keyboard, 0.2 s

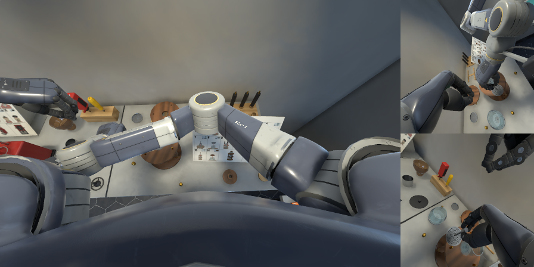R -300 505 188, -1 100 5, -32 -5 95, 6, tips 15 35 124, 24 56 126, 7 56 125, -10 43 56, -22 42 51. L -380 365 221, 5 100 2, -92 5 -38, 0, tips 15 -42 124, 24 -50 125, 6 -50 125, -10 -41 61, -22 -40 55. Base. Head -3 66. Camera 828, 0 91 41, 100 0 0

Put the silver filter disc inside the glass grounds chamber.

R> d29 r33 w25 q6 x6
